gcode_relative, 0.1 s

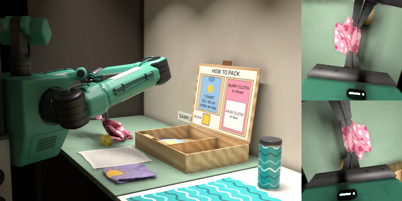R 560 60 130, 33 11 -94, 88 -40 27, 4. L 603 151 130, 10 -39 -92, -87 41 -27, 2. Base. Camera -791 -1212 493, 80 59 -15, 59 -81 0

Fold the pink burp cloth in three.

T1 G91 G1 X-6.8 Y4.8 Z-8.6 A0.4 B0.8 C0.0 S4.2
T2 G91 G1 X-6.9 Y4.9 Z-8.0 A0.4 B0.9 C0.0 S1.5
